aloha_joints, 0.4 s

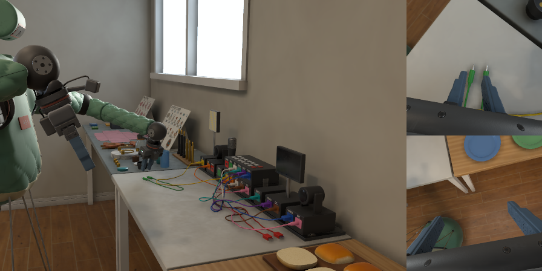R joints 102 115 -79 144 -83 83 -162, 395 -524 352, 41 8 -91, 20 -98 0, 110. L joints 62 75 -79 120 72 -104 169, 554 504 63, -24 34 -91, 82 57 0, 26. Torso joints 634. Base. Camera 498 -1392 549, 17 97 -17, 99 -17 2
[1.087, 1.308, -1.372, 2.089, 1.253, -1.822, 2.958, 0.24, 1.780, 2.015, -1.384, 2.507, -1.454, 1.447, -2.832, 1.00, 0.634, 0.000, 0.000, 0.000]

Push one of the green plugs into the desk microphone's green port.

[1.062, 1.299, -1.383, 2.079, 1.227, -1.797, 2.956, 0.24, 1.780, 2.015, -1.384, 2.507, -1.454, 1.447, -2.832, 1.00, 0.634, 0.000, 0.000, 0.000]
